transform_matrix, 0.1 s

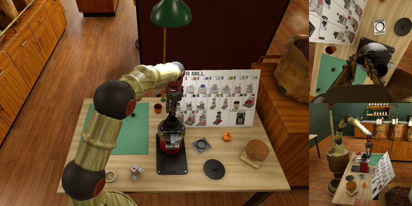R 346 -521 233, 0 0 -100, -99 12 0, 26. Base. Camera -230 -119 1084, 59 -31 -75, -47 -88 -1
matrix: -0.119 -0.993 0.005 0.346 -0.993 0.119 -0.001 -0.521 0.000 -0.005 -1.000 0.233; gripper: 0.026
base: 0.000 0.000 0.000

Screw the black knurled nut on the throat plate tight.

matrix: -0.550 -0.835 0.012 0.347 -0.835 0.550 0.000 -0.520 -0.006 -0.010 -1.000 0.233; gripper: 0.016
